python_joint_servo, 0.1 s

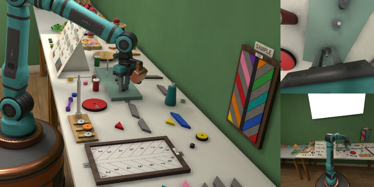R joints 52 1 110 0 69 26, 423 -460 34, 0 0 -100, 98 21 0, 28. Base. Camera -451 -1692 690, 57 71 -41, 80 -59 8
arm.servo_j([0.905, 0.016, 1.921, 0.004, 1.202, 0.456])
arm.gripper.move(0.028)
base.move(0.000, 0.000, 0.000)

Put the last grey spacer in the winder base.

arm.servo_j([0.905, 0.015, 1.919, 0.004, 1.205, 0.455])
arm.gripper.move(0.033)
